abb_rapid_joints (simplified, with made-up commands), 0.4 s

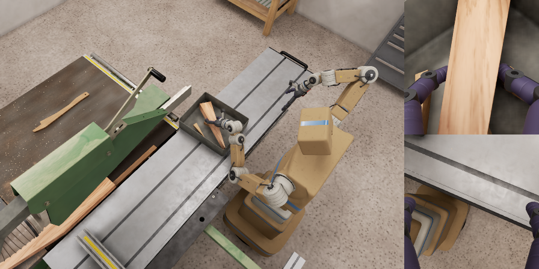R joints 10 124 20 141 -51 27 -124, 313 -313 174, 36 25 -90, 36 -93 -11, 126, tips 0 -74 146, 0 74 147. L joints 45 -6 -42 85 16 -76 88, 603 31 53, 78 -14 -61, -38 -89 -27, 49, tips 0 36 146, 0 -29 146. Torso joints 435. Camera 54 892 1607, 29 -41 -87, -76 -65 5
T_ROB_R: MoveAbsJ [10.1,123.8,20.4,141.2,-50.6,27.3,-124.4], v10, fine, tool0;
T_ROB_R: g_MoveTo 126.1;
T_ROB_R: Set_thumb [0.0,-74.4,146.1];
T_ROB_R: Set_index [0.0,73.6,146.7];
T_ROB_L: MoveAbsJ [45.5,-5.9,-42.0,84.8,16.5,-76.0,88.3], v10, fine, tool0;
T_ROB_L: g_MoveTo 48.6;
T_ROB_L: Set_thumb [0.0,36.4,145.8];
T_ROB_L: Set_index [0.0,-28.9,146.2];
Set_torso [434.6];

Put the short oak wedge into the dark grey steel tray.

T_ROB_R: MoveAbsJ [10.0,123.8,20.4,141.1,-50.5,27.2,-124.5], v10, fine, tool0;
T_ROB_L: MoveAbsJ [44.7,-5.8,-42.1,84.2,16.6,-74.7,88.3], v20, fine, tool0;
T_ROB_L: g_MoveTo 48.3;
T_ROB_L: Set_thumb [0.0,38.4,145.8];
T_ROB_L: Set_index [0.0,-31.2,146.4];
